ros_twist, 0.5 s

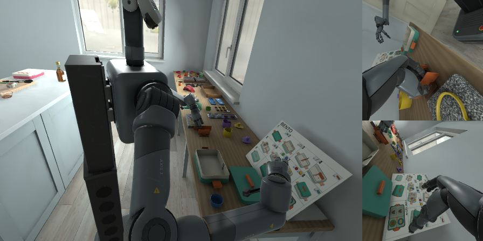R 487 -387 200, 66 0 -75, 53 70 48, 96, tips 17 -13 122, 29 106 123, 6 107 125, -18 107 121. L 574 298 43, 43 -17 -88, 37 93 0, 20, tips 17 -29 123, 25 -65 124, 6 -66 124, -13 -40 66. Base. Camera -87 -640 669, 42 78 -46, 90 -43 8

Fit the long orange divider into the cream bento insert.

right_twist: {linear: {x: 0.000, y: 0.000, z: 0.000}, angular: {x: 0.00, y: 0.00, z: 0.00}}
right_gripper: {position: 0.096}
right_thumb: {thumb_x: 0.000, thumb_y: 0.000, thumb_z: 0.000}
right_index: {index_x: 0.000, index_y: 0.000, index_z: 0.000}
right_middle: {middle_x: 0.000, middle_y: 0.000, middle_z: 0.000}
right_ring: {ring_x: 0.000, ring_y: 0.000, ring_z: 0.000}
left_twist: {linear: {x: 0.001, y: 0.000, z: -0.002}, angular: {x: 0.00, y: 0.00, z: 0.00}}
left_gripper: {position: 0.011}
left_thumb: {thumb_x: 0.000, thumb_y: -0.012, thumb_z: -0.001}
left_index: {index_x: -0.001, index_y: 0.014, index_z: 0.000}
left_middle: {middle_x: 0.000, middle_y: 0.010, middle_z: 0.000}
left_ring: {ring_x: 0.000, ring_y: 0.001, ring_z: 0.001}
cmd_vel: {linear: {x: 0.000, y: 0.000}, angular: {z: 0.000}}
